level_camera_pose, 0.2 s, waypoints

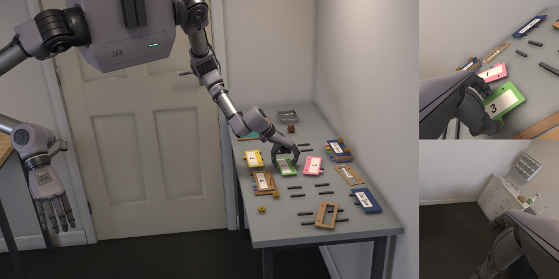R -448 681 982, 0 100 0, 53 0 -85, 96, tips 15 -12 123, 26 105 124, 5 106 125, -16 106 122, -40 102 103. L 223 885 1527, 0 100 0, -100 0 -8, 54, tips 15 -11 124, 23 -80 125, 5 -82 125, -11 -40 66, -27 -37 60. Base. Camera 1709, -4 45 89, 100 8 0
R388670495500600500553500415096t500500500i500500500m500500500r500500500l500500500 L556721632500600500400500492054t500500500i500500500m500500500r500500500l500500500 B500500500

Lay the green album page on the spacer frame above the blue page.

L555722632500600500400500491040t501483498i499507499m500508498r500500497l500500497
